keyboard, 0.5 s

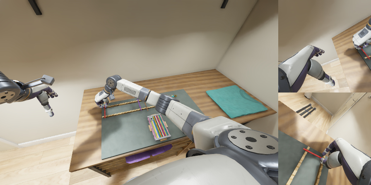R -243 568 422, 0 100 -1, -98 0 -18, 1, tips 15 35 124, 16 58 126, 6 43 74, -10 40 66, -22 40 59. L -391 361 284, 0 100 0, 42 0 -91, 96, tips 15 12 123, 21 -106 124, 4 -106 125, -13 -107 122, -28 -104 102. Base. Camera 1430, 0 71 70, 100 0 0

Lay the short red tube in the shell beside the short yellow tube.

R> a4 f6 w1
